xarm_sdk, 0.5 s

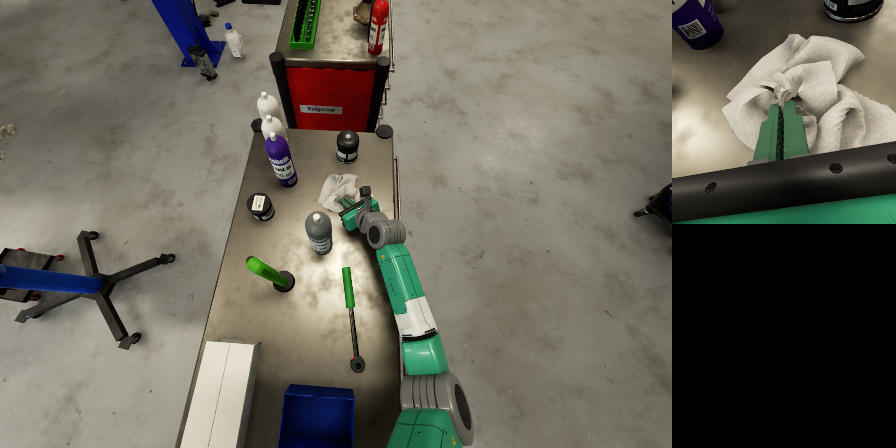R 592 -2 993, 67 48 -57, 58 -81 0, 3. Base. Camera 256 4 1651, 36 2 -93, 7 -100 0
arm.set_servo_cartesian([592.4, -2.3, 992.7, -180.0, -55.2, 35.8])
arm.set_gripper_position(27)
base.move(0.0, 0.0, 0.0)

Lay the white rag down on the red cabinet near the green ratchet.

arm.set_servo_cartesian([603.6, -53.6, 990.8, -179.8, -55.0, 35.8])
arm.set_gripper_position(0)
